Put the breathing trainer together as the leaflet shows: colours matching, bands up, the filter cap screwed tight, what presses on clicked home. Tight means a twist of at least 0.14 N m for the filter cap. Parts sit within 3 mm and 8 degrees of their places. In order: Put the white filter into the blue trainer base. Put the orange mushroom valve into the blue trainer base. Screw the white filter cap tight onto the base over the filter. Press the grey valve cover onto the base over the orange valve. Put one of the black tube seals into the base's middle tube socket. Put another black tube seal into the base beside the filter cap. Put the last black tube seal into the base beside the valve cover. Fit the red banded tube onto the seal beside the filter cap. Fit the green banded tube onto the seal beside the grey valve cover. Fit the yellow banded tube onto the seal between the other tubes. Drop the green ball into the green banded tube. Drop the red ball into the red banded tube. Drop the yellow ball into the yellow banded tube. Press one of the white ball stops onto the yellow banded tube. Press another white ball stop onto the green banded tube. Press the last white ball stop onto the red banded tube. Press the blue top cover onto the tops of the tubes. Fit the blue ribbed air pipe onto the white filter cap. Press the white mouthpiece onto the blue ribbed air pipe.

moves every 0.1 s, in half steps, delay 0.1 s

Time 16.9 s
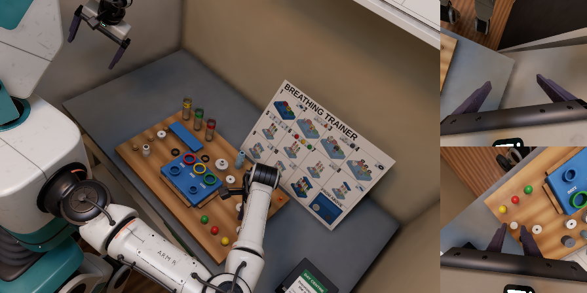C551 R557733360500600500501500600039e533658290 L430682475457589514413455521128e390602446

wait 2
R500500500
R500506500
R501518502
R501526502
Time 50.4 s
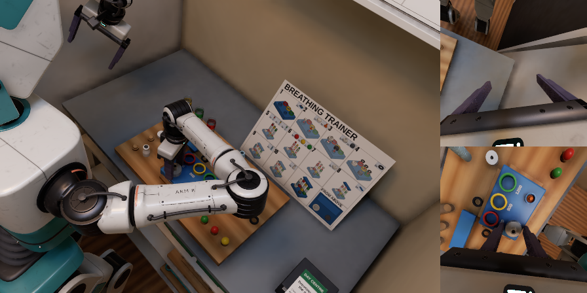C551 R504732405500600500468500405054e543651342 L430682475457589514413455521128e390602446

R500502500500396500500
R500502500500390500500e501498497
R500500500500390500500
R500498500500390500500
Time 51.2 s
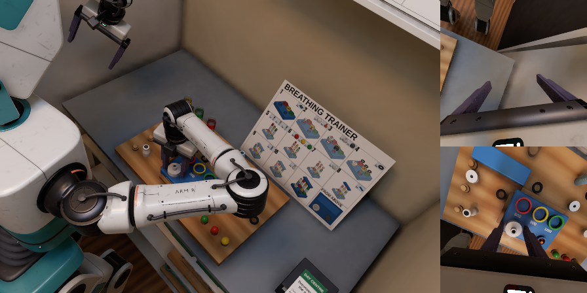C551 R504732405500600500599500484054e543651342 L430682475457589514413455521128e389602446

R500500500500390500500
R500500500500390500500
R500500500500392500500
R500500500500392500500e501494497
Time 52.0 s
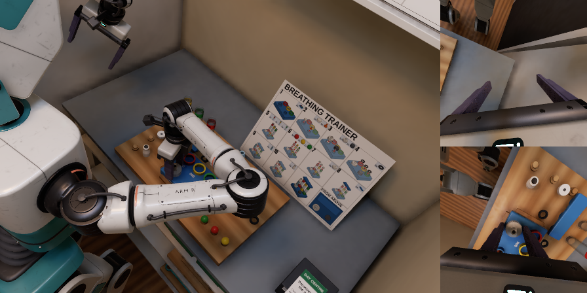C551 R504732405500600500529500596054e543651342 L430682475457589514413455521128e389602446

R500500500500494500500
hold
R500500500500500500484
hold
hold
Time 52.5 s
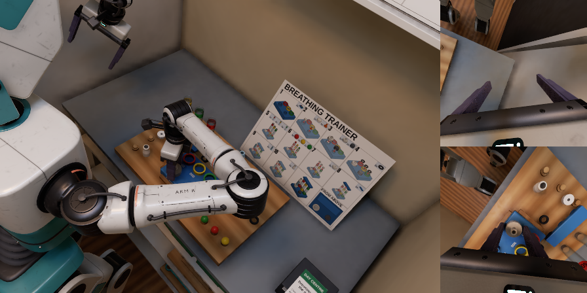C551 R504732405500600501526499597044e543651342 L430682475457589514413455521128e389602446

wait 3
R500502500500500500494
R500504500
R500504500500514500500
R500504500500540500500
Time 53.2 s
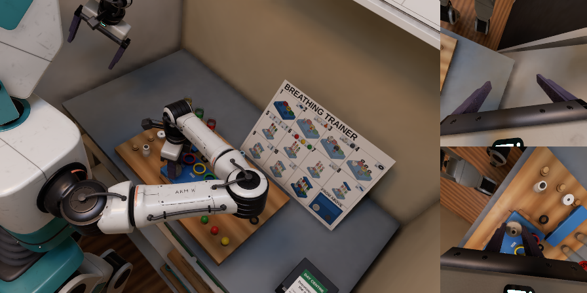C551 R504732405500600500530500595043e543651342 L430682475457589514413455521128e389602446

R500504500500566500500
R500504500500588500500e499498503
R500504500500600500500
R499504498500602500500
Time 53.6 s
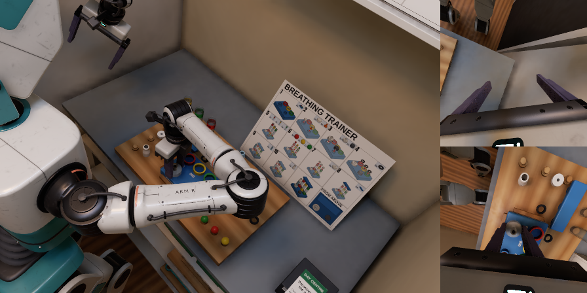C551 R504732405500600500573500569043e543651342 L430682475457589514413455521128e390602446

R499504498501604502500
R499504498501604502500e499496498
R499504498500604500500
R499504498498604501500
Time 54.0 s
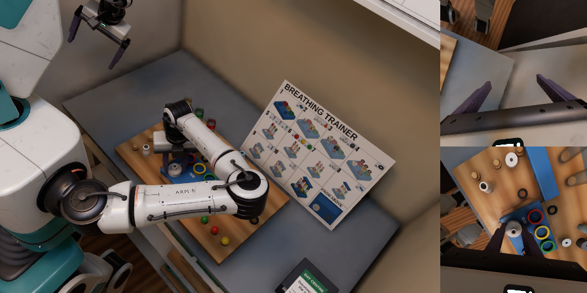C551 R504732405500600501599500488043e543651342 L430682475457589514413455521128e389602446

R499504498498604501500
R499502498500604500500
R499502498500602500500e500496500
R499502498501602502500
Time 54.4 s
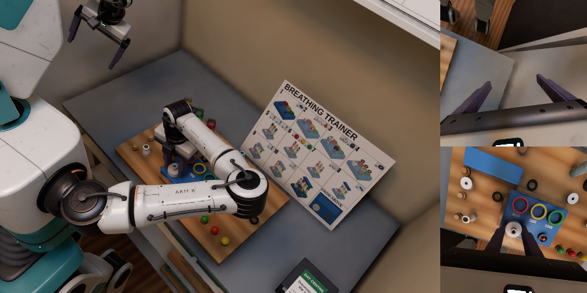C551 R504732405501600500570500428043e543651342 L430682475457589514413455521128e389602446

R499502498501600502500
R497502499499596503500
R497502499499588503500
R497502499500576500500e499496503
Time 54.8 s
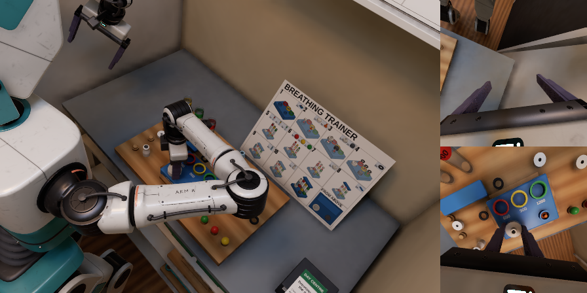C551 R504732405500600500495500400043e543652342 L430682475457589514413455521128e389602446

R499502498500560500500
R500502500500548500500
R500502500500538500500
R502500499500532500500
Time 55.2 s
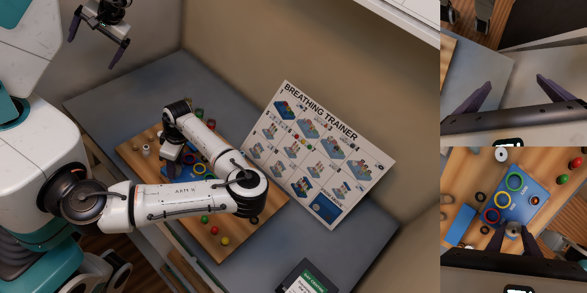C551 R504732405500600500459500409042e543651342 L430682475457589514413455521128e390602446

R502500499500524500500
hold
hold
R499500498500504500510
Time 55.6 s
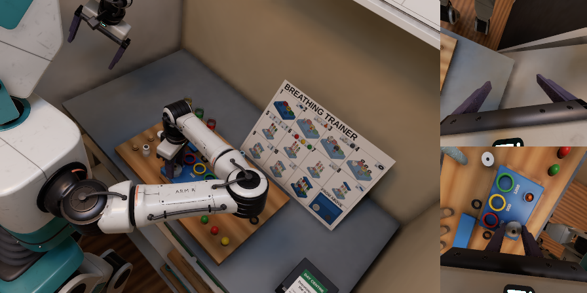C551 R504732405501600500451501413042e543652342 L430682475457589514413455521128e390602446

hold
hold
hold
hold
hold
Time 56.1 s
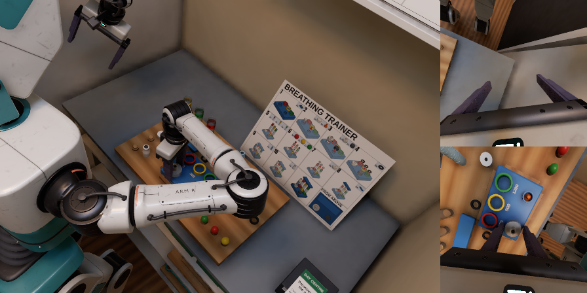C551 R504732404500600500450500414052e543652342 L430682475457589514413455521128e390602446

R501498502
R500486500
R500468500
R502440499
R508420497500500500496
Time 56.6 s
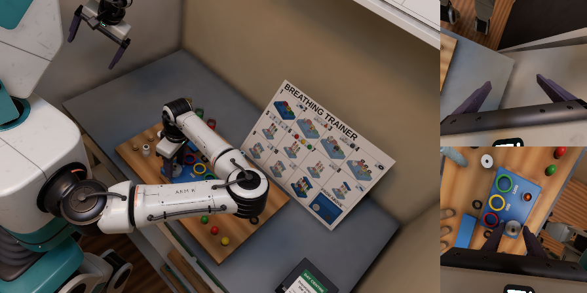C551 R504727404501600500449501414052e543649341 L430682475457589514413455521128e390602446

R530426483
R554448470e503486441
R576484463e503500430
R588514467498500501500
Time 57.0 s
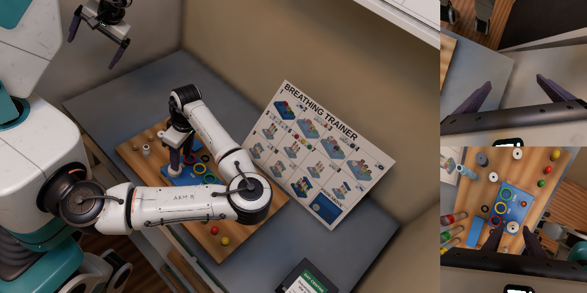C551 R512713400500600501449501414048e544646329 L430682475457589514413455521128e390602446

R594530483
R594534499
R595532515
R594532525
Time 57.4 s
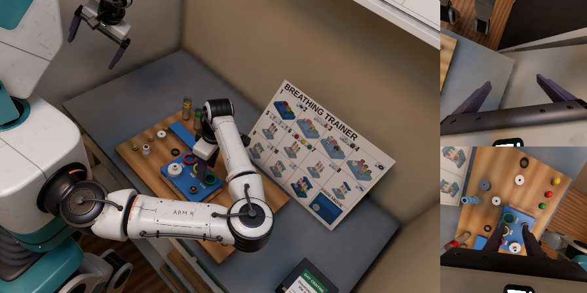C551 R535721398499600500449500414048e544650323 L430682475457589514413455521128e389602446

R592532529
R591532532
R590530530
R584528527
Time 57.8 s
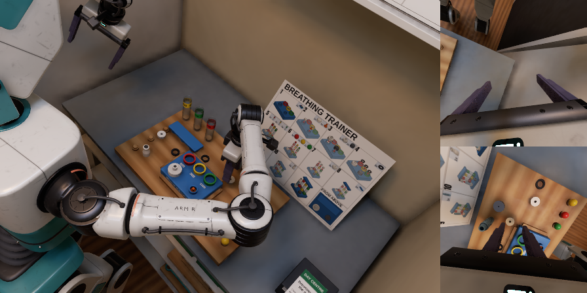C551 R553727403499600500449499414048e544653331 L430682475457589514413455521128e389602446

R562522522e499502532
R538514516
R518504510
hold
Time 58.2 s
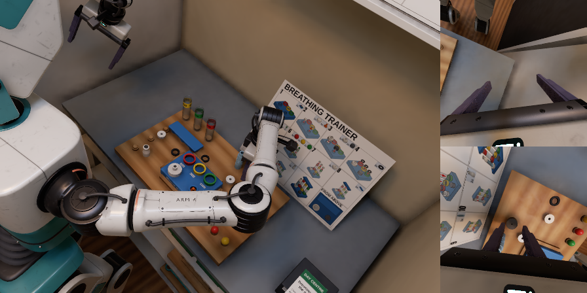C551 R565731407499600500449499414048e544653336 L430682475457589514413455521128e390602446

R501500502
hold
R500502500
R501516502
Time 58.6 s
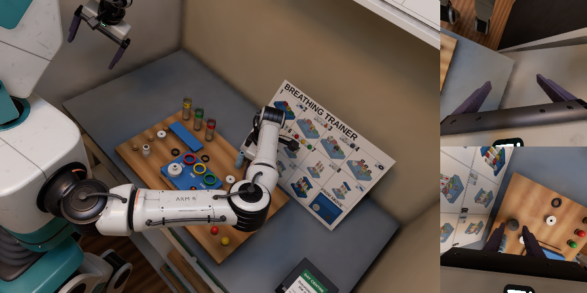C551 R565731407500600500449500414048e544653336 L430682475457589514413455521128e390602446

R501530502
R501536502
R500534500
R500520500
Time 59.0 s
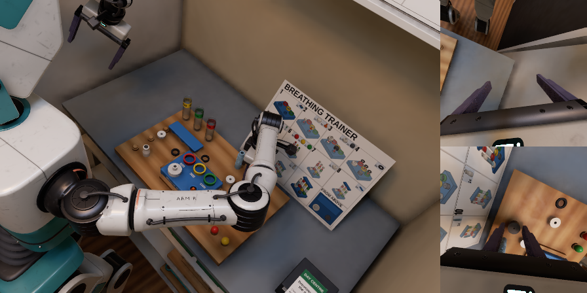C551 R565739407500600500450500414048e544656337 L430682475457589514413455521128e390602446

hold
hold
R500500500500500500473
hold
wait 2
